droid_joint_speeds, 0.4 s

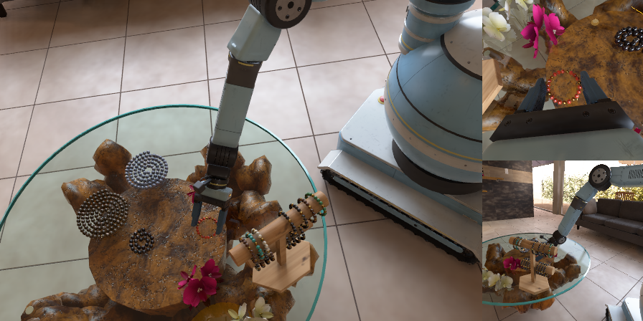R joints -64 86 8 70 116 27 22, 372 828 44, -22 70 -67, 95 32 3, 67. Camera -110 1089 1127, 42 -38 -83, -77 -63 -10

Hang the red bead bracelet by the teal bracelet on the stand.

[-0.33, -0.42, -0.43, 0.38, 0.38, 0.07, -0.95, 0.33]
